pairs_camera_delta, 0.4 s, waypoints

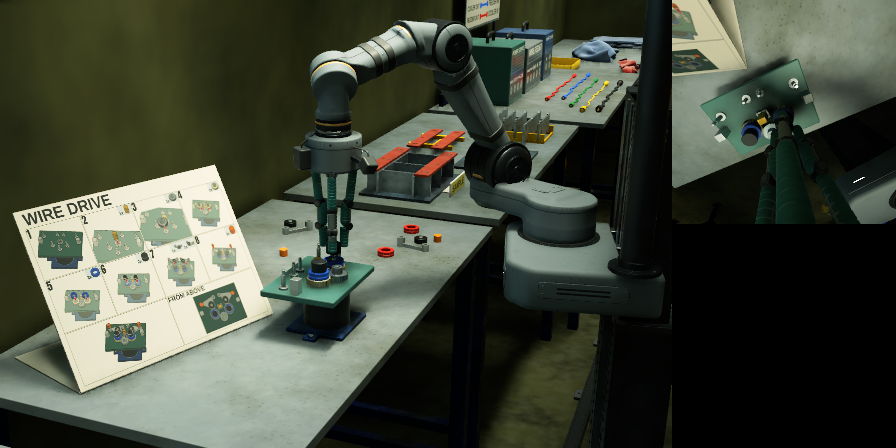R -5 31 1696, 0 95 31, 7 -31 95, 27. Base. Camera 699, 1 -95 -31

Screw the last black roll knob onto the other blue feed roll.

position x=+0 y=+9 z=+2 grip=-5 | base forward=+0 left=+0 turn_left=+0.0
